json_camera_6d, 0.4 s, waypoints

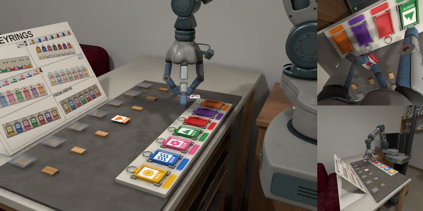R 76 -48 1006, -1 92 40, -100 -3 5, 15, tips 0 -17 158, 117 0 145, 0 17 158, -117 0 145. Camera 1276, 0 -92 -39
{"arm": {"position": [0.076, -0.048, 1.006], "rotation": [-0.062, 0.396, -0.916, -0.998, -0.031, 0.054], "gripper": 0.015, "thumb": [0.000, -0.017, 0.158], "index": [0.117, 0.000, 0.145], "middle": [0.000, 0.017, 0.158], "ring": [-0.117, 0.000, 0.145]}}

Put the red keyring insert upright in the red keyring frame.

{"arm": {"position": [0.099, -0.018, 0.944], "rotation": [0.470, 0.347, -0.811, -0.883, 0.185, -0.432], "gripper": 0.000, "thumb": [0.000, -0.013, 0.157], "index": [0.116, 0.000, 0.145], "middle": [0.000, 0.012, 0.156], "ring": [-0.116, 0.000, 0.145]}}
